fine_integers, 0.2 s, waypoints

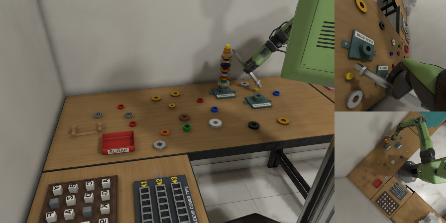R 320 -577 127, 60 -23 -76, 20 97 -14, 13, tips 15 33 124, 23 62 125, 6 62 125, -10 43 56. Base. Camera 94 696 704, 40 -72 -56, -88 -47 -2
31993,-57655,12741,1853,24483,-2580,1344,1498,3327,12424,2310,6167,12540,637,6176,12497,-986,4306,5582,0,0,0

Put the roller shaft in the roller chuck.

31309,-57306,13952,1239,23182,-1456,24,1519,5562,11536,2104,4735,12073,540,5028,12006,-985,4314,5584,-1,0,0
